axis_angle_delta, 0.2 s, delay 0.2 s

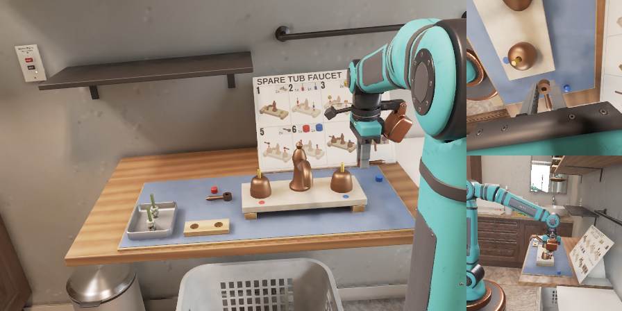R 591 -126 868, 0 0 -100, 99 -14 0, 23. Camera -289 292 1364, 90 -9 -44, -14 -99 -9

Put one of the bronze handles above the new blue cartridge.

position: -2.1 6.0 3.8; rotation: 0.84 0.53 0.14 0.3; gripper: 0.0
